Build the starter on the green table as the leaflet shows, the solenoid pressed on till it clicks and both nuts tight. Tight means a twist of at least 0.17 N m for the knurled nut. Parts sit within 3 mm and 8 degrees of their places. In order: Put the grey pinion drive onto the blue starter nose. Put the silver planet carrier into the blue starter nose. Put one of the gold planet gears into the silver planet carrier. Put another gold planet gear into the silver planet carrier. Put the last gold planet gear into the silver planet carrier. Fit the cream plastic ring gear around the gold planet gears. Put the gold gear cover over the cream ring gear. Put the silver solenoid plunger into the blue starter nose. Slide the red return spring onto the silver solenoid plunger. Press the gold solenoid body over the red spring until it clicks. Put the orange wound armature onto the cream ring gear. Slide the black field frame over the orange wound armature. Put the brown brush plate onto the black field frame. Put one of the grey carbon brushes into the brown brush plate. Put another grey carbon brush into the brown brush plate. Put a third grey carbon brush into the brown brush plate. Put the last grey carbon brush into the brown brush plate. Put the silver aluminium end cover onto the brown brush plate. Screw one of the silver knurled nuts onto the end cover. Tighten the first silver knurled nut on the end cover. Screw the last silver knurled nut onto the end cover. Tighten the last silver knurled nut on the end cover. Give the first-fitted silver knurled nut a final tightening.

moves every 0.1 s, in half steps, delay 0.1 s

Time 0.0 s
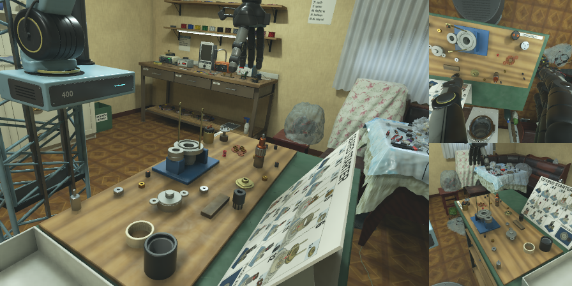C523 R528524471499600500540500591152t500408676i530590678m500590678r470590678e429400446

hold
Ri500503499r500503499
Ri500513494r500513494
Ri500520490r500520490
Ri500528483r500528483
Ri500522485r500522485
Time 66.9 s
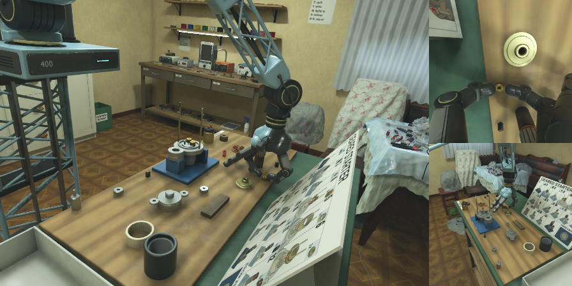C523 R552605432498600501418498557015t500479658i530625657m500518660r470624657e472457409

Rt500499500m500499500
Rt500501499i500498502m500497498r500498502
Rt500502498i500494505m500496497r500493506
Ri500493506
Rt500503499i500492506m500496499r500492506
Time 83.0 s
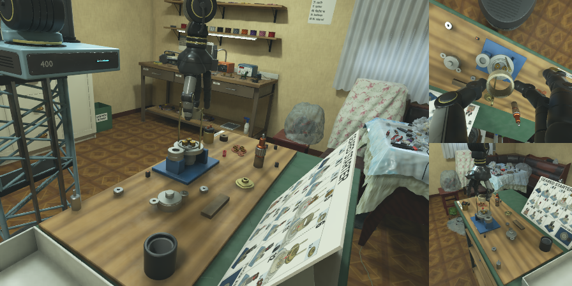C523 R490560442499600500514500599052t500461676i530595676m500536678r470595676e428394431

R499538497
R501520498
R500510500
R500504500
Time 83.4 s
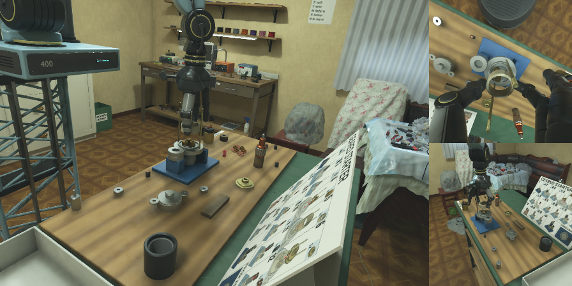C523 R490570441500600500514500599052t500461676i530595676m500536678r470595676e435399430

hold
hold
hold
hold
R497520498
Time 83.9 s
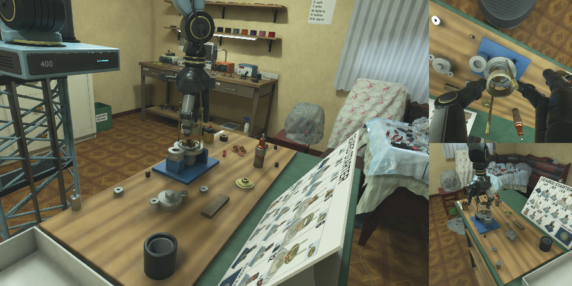C523 R490570441500600500514500599052t500461676i530595676m500536678r470595676e436399430

R494538499
R496544500
R500534500
R500528500
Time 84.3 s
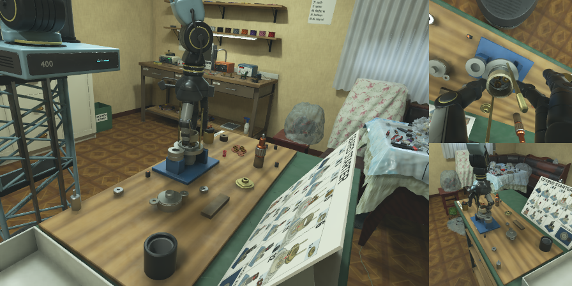C523 R489578441500600500514500599052t500461676i530595676m500536678r470595676e442403430

R500522500
R500516500
R500510500
hold
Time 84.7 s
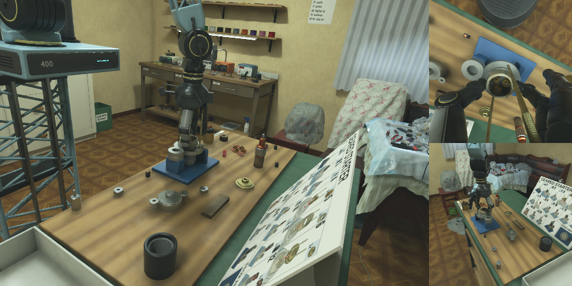C523 R490581441500600500514500599052t500461676i530595676m500536678r470595676e444405430

hold
hold
Rt500506499m500491499
Rt500501500m500499500
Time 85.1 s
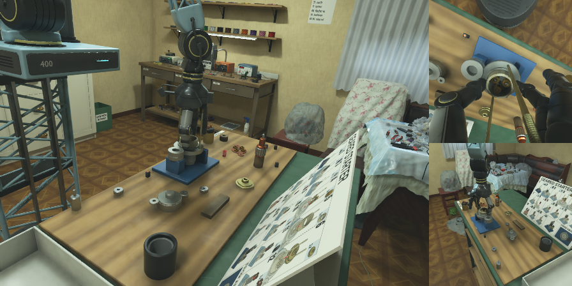C523 R490581441500600501514499599052t500460676i530595676m500536677r470595676e444406430

Rt500499500m500501500
hold
Rt500498500m500499500
R498502499t500498500m500500499
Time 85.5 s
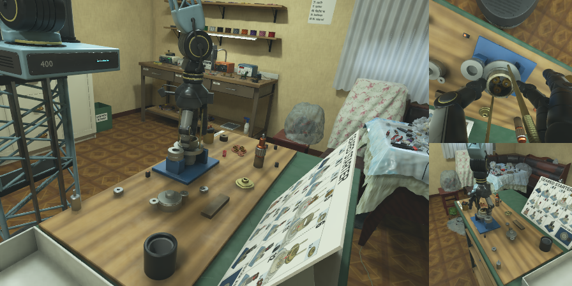C523 R490581441500600500514500599055t500460676i530595676m500538678r470595676e445406431

Rt500493500i500502499m500504500r500502499
Rt500491500i500515492m500507500r500515492
Rt500490500i500517491r500517491
Rt500489501i500516490m500503501r500516490
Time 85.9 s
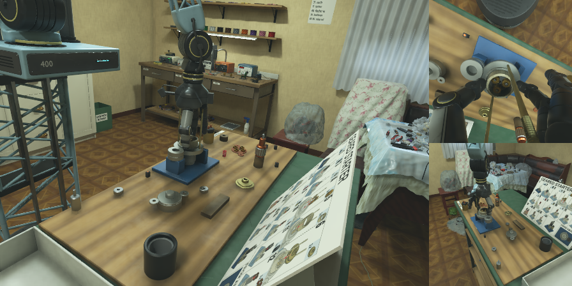C523 R490581442500600500514500599061t500459675i530603672m500543678r470603672e445406431

Rt500489501i500515489r500515489
Rt500489501i500513490r500513490
R498502496500500500500t500488501i500509493m500499500
Rt500487501i500505496r500505496
